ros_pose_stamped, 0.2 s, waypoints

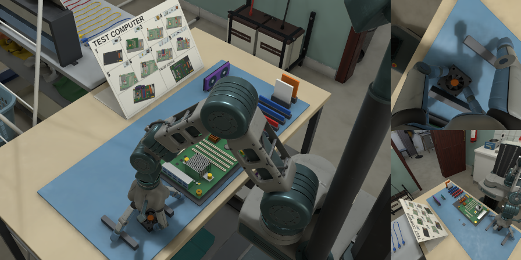R 366 310 28, 1 7 -100, 99 -16 0, 51, tips 0 -35 156, 114 0 146, 0 35 158, -114 0 146. Base. Camera -167 724 1070, 46 -52 -72, -75 -66 1
pose: {position: {x: 0.3658, y: 0.3097, z: 0.0276}, orientation: {x: -0.763, y: -0.646, z: -0.026, w: 0.022}}
gripper: {position: 0.0509}
thumb: {thumb_x: 0.0000, thumb_y: -0.0346, thumb_z: 0.1562}
index: {index_x: 0.1141, index_y: 0.0000, index_z: 0.1461}
middle: {middle_x: 0.0000, middle_y: 0.0353, middle_z: 0.1577}
ring: {ring_x: -0.1141, ring_y: 0.0000, ring_z: 0.1461}
base: {forward: 0.0000, left: 0.0000, turn_left: 0.000}

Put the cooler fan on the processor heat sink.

pose: {position: {x: 0.3658, y: 0.3097, z: 0.0277}, orientation: {x: -0.763, y: -0.646, z: -0.026, w: 0.022}}
gripper: {position: 0.0365}
thumb: {thumb_x: 0.0000, thumb_y: -0.0061, thumb_z: 0.1421}
index: {index_x: 0.1071, index_y: 0.0000, index_z: 0.1511}
middle: {middle_x: 0.0000, middle_y: -0.0098, middle_z: 0.1306}
ring: {ring_x: -0.1071, ring_y: 0.0000, ring_z: 0.1511}
